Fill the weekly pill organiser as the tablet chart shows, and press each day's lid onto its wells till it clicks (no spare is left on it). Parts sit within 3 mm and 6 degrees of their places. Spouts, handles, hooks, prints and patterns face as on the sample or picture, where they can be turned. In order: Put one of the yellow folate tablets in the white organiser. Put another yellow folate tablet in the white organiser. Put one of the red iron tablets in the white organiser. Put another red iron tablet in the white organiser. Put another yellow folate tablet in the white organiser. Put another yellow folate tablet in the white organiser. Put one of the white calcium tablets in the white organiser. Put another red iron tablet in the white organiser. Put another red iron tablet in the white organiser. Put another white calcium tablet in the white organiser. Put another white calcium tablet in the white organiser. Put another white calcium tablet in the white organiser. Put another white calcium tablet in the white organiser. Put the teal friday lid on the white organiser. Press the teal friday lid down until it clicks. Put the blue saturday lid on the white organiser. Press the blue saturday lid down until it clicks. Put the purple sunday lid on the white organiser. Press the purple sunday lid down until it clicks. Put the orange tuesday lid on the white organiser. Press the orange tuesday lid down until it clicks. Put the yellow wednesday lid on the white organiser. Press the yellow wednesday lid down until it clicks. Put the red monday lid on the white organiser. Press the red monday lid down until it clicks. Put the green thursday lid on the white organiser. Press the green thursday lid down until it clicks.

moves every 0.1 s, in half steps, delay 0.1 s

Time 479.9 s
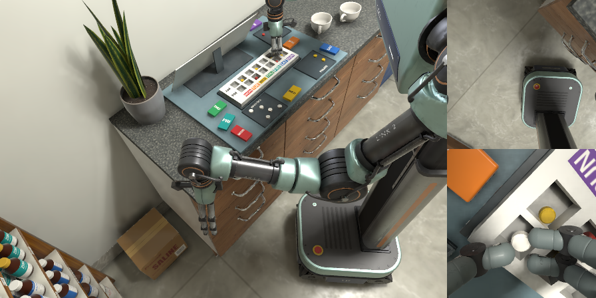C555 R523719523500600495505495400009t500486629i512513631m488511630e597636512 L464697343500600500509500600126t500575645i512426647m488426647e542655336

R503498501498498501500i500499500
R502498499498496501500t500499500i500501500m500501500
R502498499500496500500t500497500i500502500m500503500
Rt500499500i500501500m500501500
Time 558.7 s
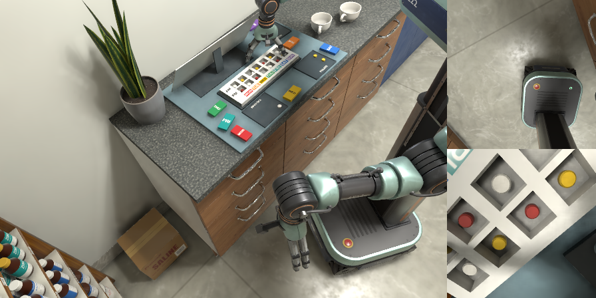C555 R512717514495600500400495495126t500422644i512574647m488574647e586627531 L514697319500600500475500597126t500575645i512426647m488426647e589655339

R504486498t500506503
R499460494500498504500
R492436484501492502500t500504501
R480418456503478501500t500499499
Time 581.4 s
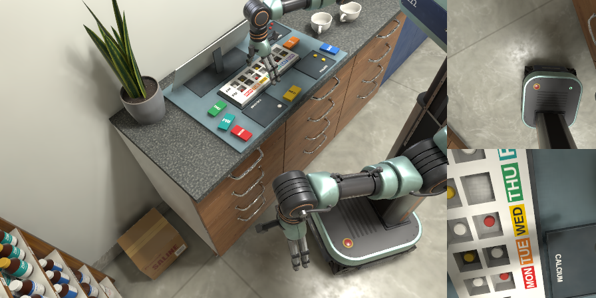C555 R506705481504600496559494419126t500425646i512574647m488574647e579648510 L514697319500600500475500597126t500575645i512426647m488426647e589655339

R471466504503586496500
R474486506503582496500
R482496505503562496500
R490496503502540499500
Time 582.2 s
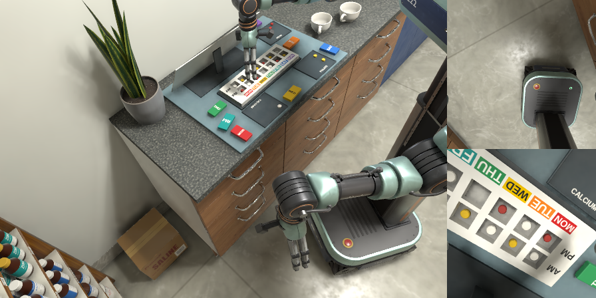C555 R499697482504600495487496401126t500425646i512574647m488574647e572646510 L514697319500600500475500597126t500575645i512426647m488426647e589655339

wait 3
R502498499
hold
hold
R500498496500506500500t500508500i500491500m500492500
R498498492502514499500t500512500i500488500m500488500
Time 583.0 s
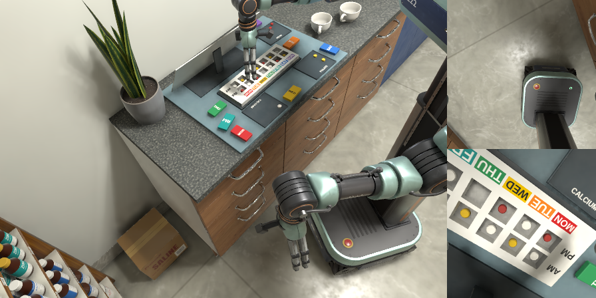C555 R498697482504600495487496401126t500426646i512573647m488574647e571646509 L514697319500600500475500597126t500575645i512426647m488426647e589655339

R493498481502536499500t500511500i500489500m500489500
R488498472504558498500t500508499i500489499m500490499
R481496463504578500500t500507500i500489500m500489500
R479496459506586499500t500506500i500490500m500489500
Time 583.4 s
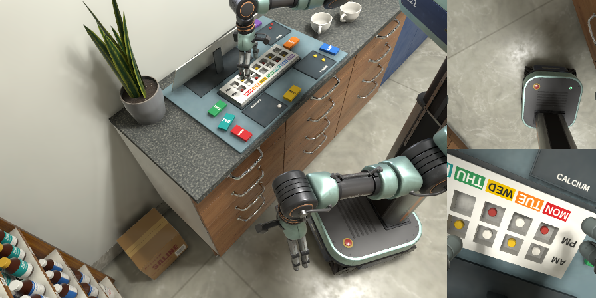C555 R496697478504600496458498409101t500439646i512558647m488558647e570648505 L514697319500600500475500597126t500575645i512426647m488426647e589655339

R477498455505592497500t500506500i500495500m500495500
R479498455504594498500t500507500i500497500m500496500
R477498455504594498500t500498500i500497500
R478498457504596500500t500500501i500495500m500495500
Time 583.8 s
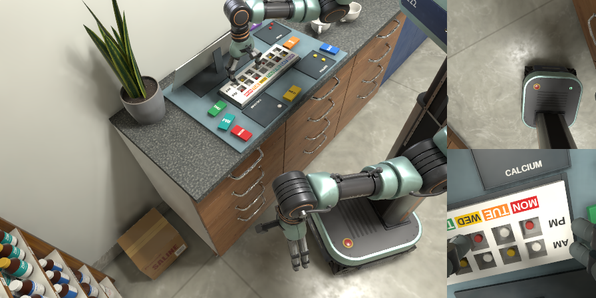C555 R491697469503600497412501453087t500447646i512551647m488550647e565653493 L514697319500600500475500597126t500575645i512426647m488426647e589655339

R477498455504596500500t500503500i500499500m500499500
R477498455504596500500i500498500m500498500
R478498457502592499500i500502500m500502500
R478496457502592499500
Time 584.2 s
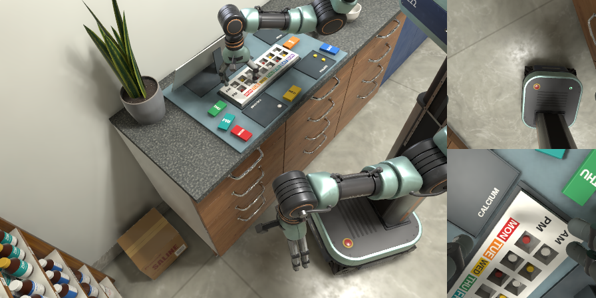C555 R486697460502600498402503519082t500449646i512548647m488548647e561655481 L514697319500600500475500597126t500575645i512426647m488426647e589655339

R476496456503596501500
R478498457503594501500
R478498457503596501500
R477498455503596501500
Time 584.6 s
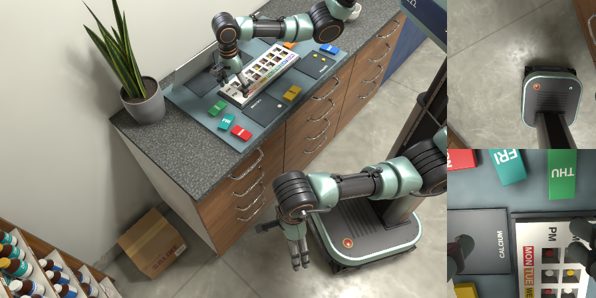C555 R480697450501600499442502582083t500449646i512549647m488550647e555654468 L514697319500600500475500597126t500575645i512426647m488426647e589655339

R478502457503592501500
R477508455501594502500
R476526458501594502500
R478546462501590502500
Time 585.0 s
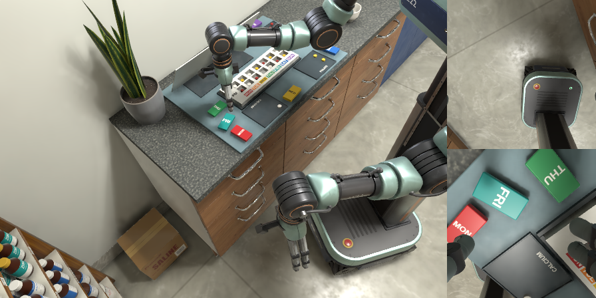C555 R475698442500600500496500600083t500449646i512549647m488550647e552653461 L514697319500600500475500597126t500575645i512426647m488426647e589655339

R484558468501574502500
R489560474501554502500
R494546488501532502500
R499528494500514500500
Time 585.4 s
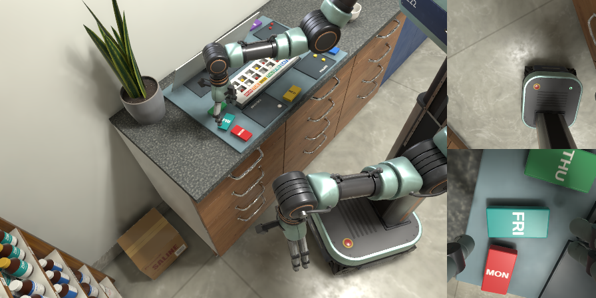C555 R472710435500600501543499591083t500449646i512549647m488550647e550650455 L514697319500600500475500597126t500575645i512426647m488426647e589655339

hold
R503500501
hold
hold
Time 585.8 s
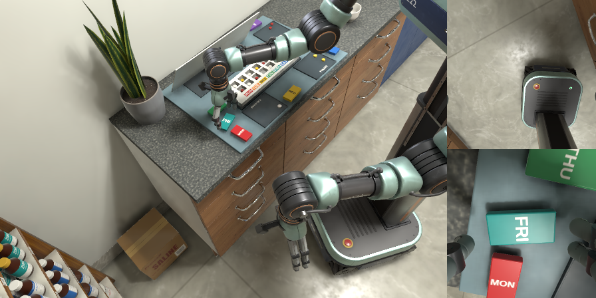C555 R471713435500600501545499589083t500449646i512549647m488550647e549650454 L514697319500600500475500597126t500575645i512426647m488426647e589655339

hold
hold
hold
R502498504
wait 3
R502502499498502501500
R504508500
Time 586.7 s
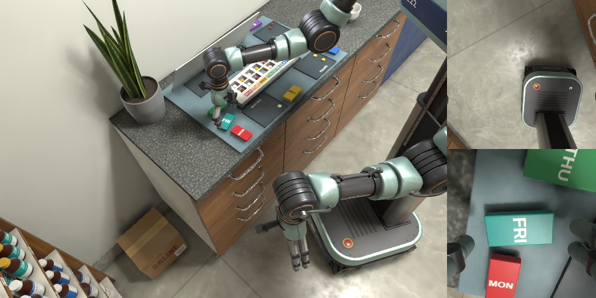C555 R471713436500600501545500589083t500449646i512549647m488550647e549650455 L514697319500600500475500597126t500575645i512426647m488426647e589655339

R504522500
R504530500
R504528500
R503520501
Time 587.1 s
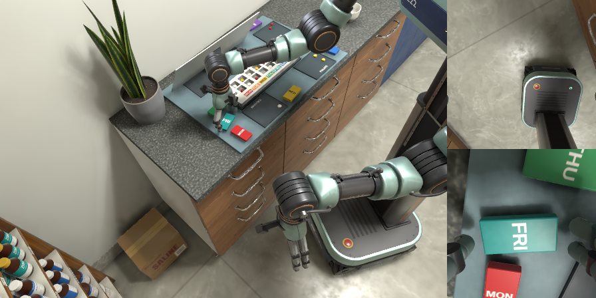C555 R472718436500600500546500589083t500449646i512549647m488550647e549650455 L514697319500600500475500597126t500575645i512426647m488426647e589655339

R502510499
R502502499t500504500i500496500m500496500
Rt500505500i500495500
Ri500495500m500496500
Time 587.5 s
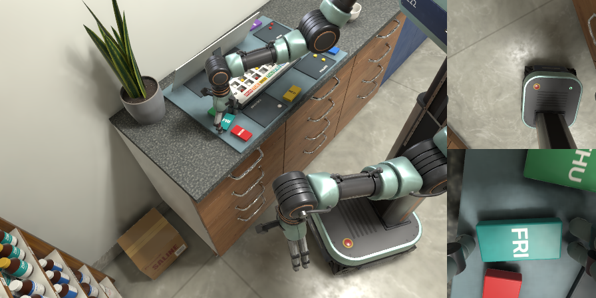C555 R472720435500600500546500589080t500451646i512548647m488548647e549650454 L514697319500600500475500597126t500575645i512426647m488426647e589655339

Ri500495500m500495500
Rt500502500i500495500
Ri500495500m500495500
Rt500503500i500495500m500495500
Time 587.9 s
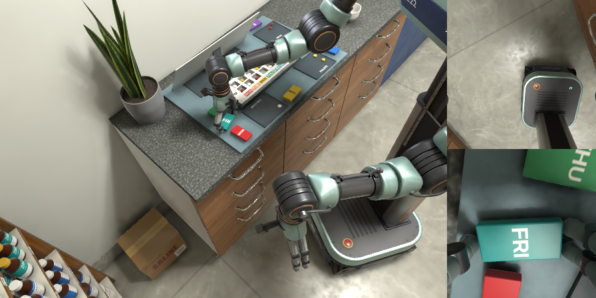C555 R472720435500600500546500589071t500454646i512542647m488543647e549650454 L514697319500600500475500597126t500575645i512426647m488426647e589655339

Rt500498500i500500499m500495500
Rt500500499i500499500m500500499
Rt500506500i500496500m500497500
Rt500512499i500492500m500494499
Rt500515499i500489499m500490499
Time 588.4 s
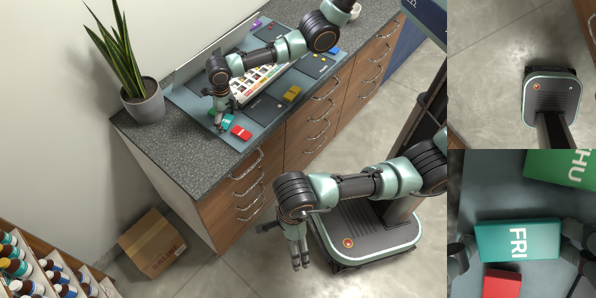C555 R472720435500600500546500589070t500454645i512541646m488541646e549650454 L514697319500600500475500597126t500575645i512426647m488426647e589655339

R503496501
R503490501t500515499i500488499m500488499
R503482501
R503462501
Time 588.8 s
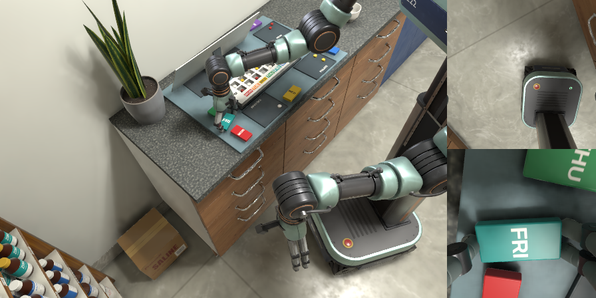C555 R472720435500600500546500589067t500456646i512540647m488540646e549650455 L514697319500600500475500597126t500575645i512426647m488426647e589655339

R505448506m500489499
R513448520500490500500
R525460541500478500500
R543478572500464500500
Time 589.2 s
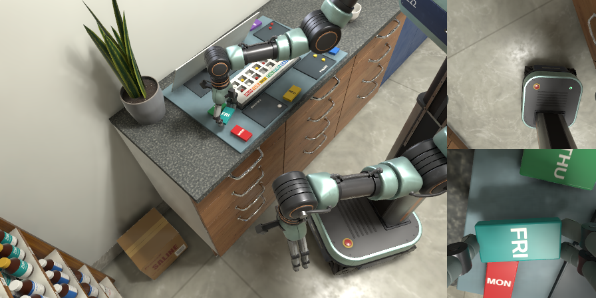C555 R473711437499600500544500590067t500456646i512540647m488540646e551651456 L514697319500600500475500597126t500575645i512426647m488426647e589655339

R559492598500452500500
R567498609500444500500
R571498617500440500500
R570500615502440499500
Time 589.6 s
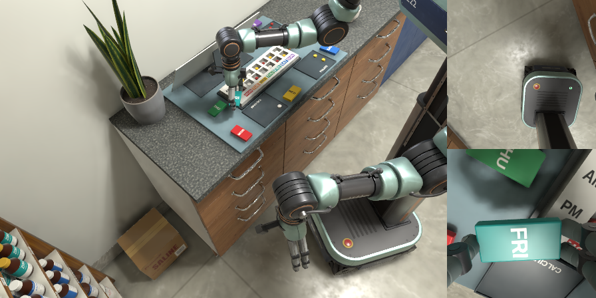C555 R483708455499600500514500599067t500456646i512540647m488540646e561657472 L514697319500600500475500597126t500575645i512426647m488426647e589655339

R571500617502440499500
R570500615499440498500
R567498614499442498500
R567498614500442500500
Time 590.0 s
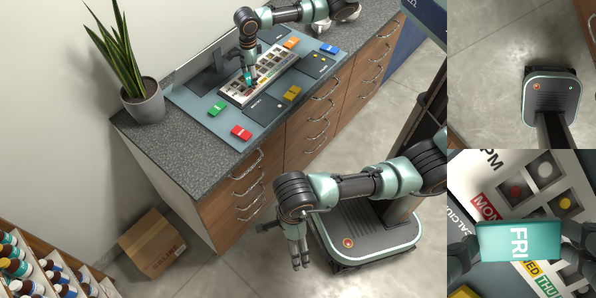C555 R497708479499600500471500596067t500456646i512540647m488540646e574652500 L514697319500600500475500597126t500575645i512426647m488426647e589655339

R565498606500444500500
R557500590500452500500
R543500566500466500500
R524506537500480500500
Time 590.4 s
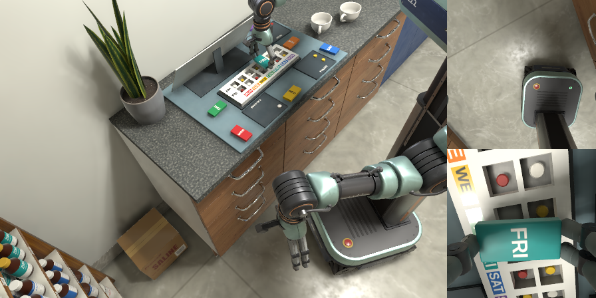C555 R511709502499600499434500575067t500456646i512540647m488540646e584628530 L514697320500600500475500597126t500575645i512426647m488426647e589655339

R510514515
R504514503
R504508498
R504502498
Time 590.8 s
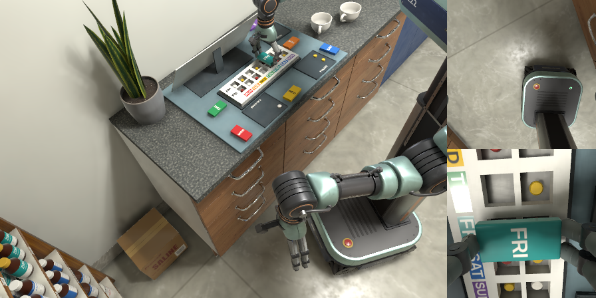C555 R513711506500600499430500571067t500456646i512540647m488540646e585628530 L513697319500600500475500597126t500575645i512426647m488426647e589655339

hold
hold
hold
R502498499
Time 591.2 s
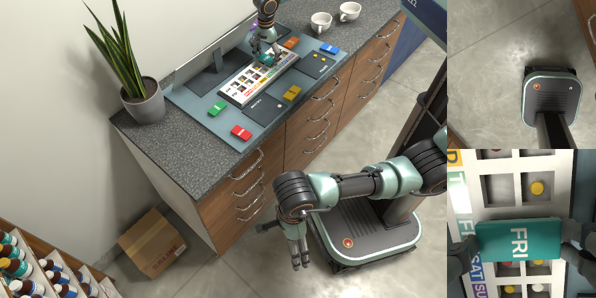C555 R513712506500600499430500571067t500456646i512540647m488540646e585628530 L514697319500600500475500597126t500575645i512426647m488426647e589655339

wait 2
R503500501
R503506501
R503514501502500499500
R502514499
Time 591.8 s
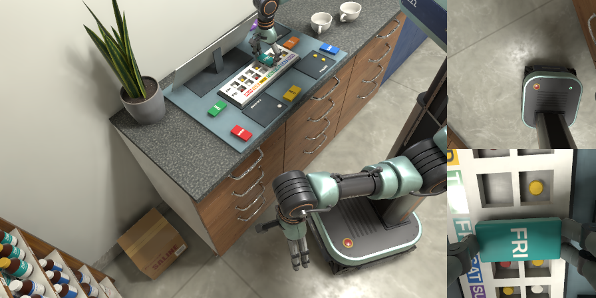C555 R513713506500600500430500571067t500456646i512540647m488540646e585629529 L514697319500600500475500597126t500575645i512426647m488426647e589655339

R502510499
R502504499
hold
hold
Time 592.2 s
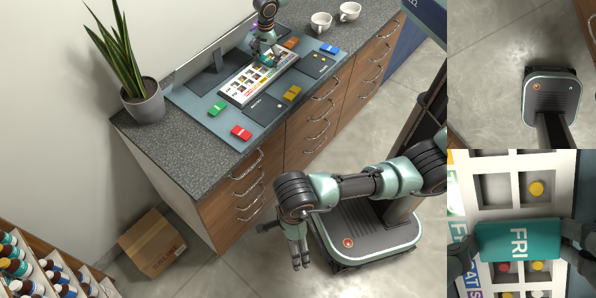C555 R513715506500600501430499571067t500456646i512540646m488540646e585632527 L514697319500600500475500597126t500575645i512426647m488426647e589655339

hold
Rt500508500i500494500m500495500
Rt500501500i500500501m500500501
Rt500499500i500502500m500502500
Rt500498500i500503500m500503500
Rt500497500i500504500m500504500
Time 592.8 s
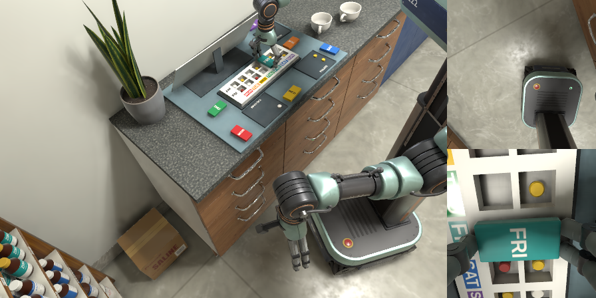C555 R513715506500600501430499571070t500453646i512540647m488541647e585632527 L514697319500600500475500597126t500575645i512426647m488426647e589655339

hold
Ri500504500m500504500
R503502501t500501500i500505500m500504500
Rm500505500
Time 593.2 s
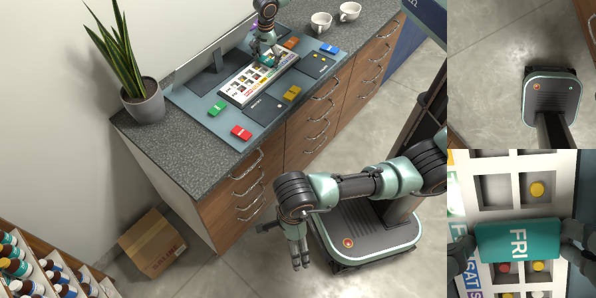C555 R513715506500600501430499571074t500451646i512542646m488543646e585632527 L514697319500600500475500597126t500575645i512426647m488426647e589655339

Ri500504500
R503498501i500504501
R503490501
R502480499i500503500m500502500
R505468497i500500499m500501500
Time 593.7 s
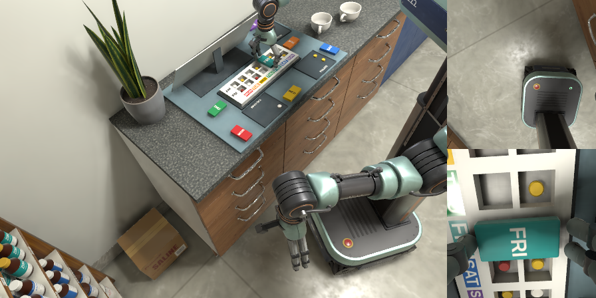C555 R513714506500600500430500571077t500452646i512547647m488546646e585631528 L514697319500600500475500597126t500575645i512426647m488426647e589655339

R516468487i500499500m500500501
R532478470497498499500i500499500m500499500
R542492459496498497500m500499500
R542498459495500496500
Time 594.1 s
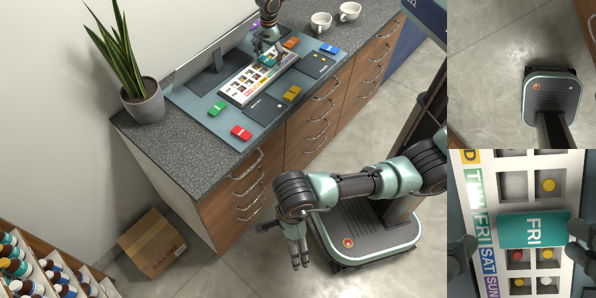C555 R516709502501600499429501571077t500452646i512547647m488546647e585625532 L514697319500600500475500597126t500575645i512426647m488426647e589655339

R530506471
R517516485
R506524495
R502530499
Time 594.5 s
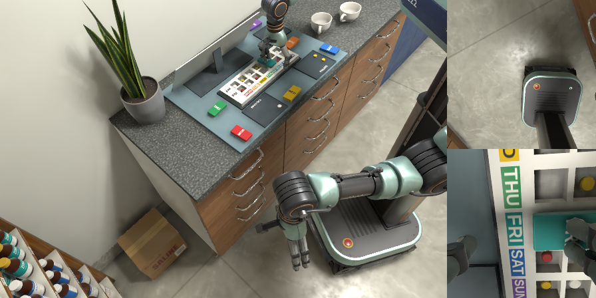C555 R521711497502600498430503571077t500452646i512547646m488546646e589628531 L514697319500600500475500597126t500575645i512426647m488426647e589655339

R502534499
R503534501
R501534502i500499502m500500502
hold
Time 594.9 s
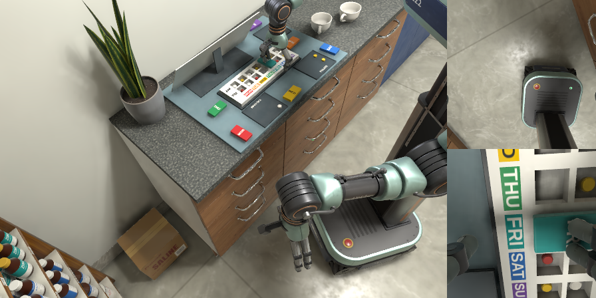C555 R522713497498600502430498571078t500452646i512548645m488547645e590631528 L515697319500600500475500597126t500575645i512426647m488426647e589655339

Ri500498503m500499503
hold
Ri500498504
R499526503i500497503m500499503
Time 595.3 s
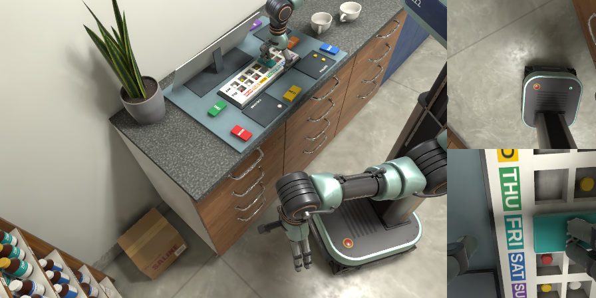C555 R522713497497600503430496572078t500452646i512548646m488547645e591632528 L515697319500600500475500597126t500575645i512426647m488426647e589655339

R500516504i500497503m500499503
R500502504m500498503
R499488503490498489500
R499480503
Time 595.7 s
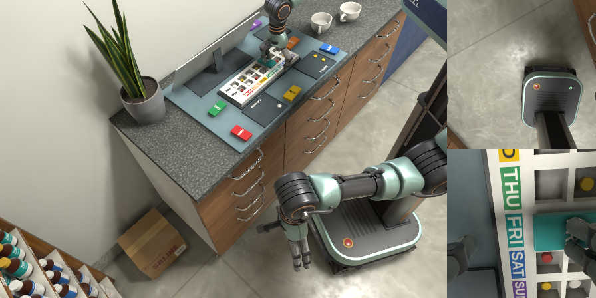C555 R521712497499600501430499571077t500452646i512547648m488546648e590630529 L514697319500600500475500597126t500575645i512426647m488426647e589655339

R502480499i500499500
R508484498t500497500i500504499m500504499
R510488497i500504498m500504498
R521492492
